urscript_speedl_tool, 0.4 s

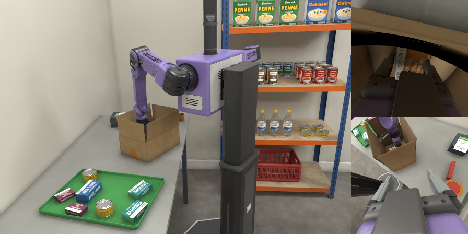R 11 478 1845, -58 67 -45, -61 0 79, 94. L -204 739 1573, 5 100 -4, 60 0 80, 78. Base. Camera 777, -2 35 94, 100 4 0

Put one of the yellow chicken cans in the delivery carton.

speedl(in_tool([0.000, 0.000, 0.000, 0.00, 0.00, 0.00]), a=5) # right
rq_move(1) # right
speedl(in_tool([-0.018, -0.002, -0.267, 0.00, 0.00, 0.00]), a=5) # left
rq_move(44) # left
set_base([0.000, 0.000, 0.000])
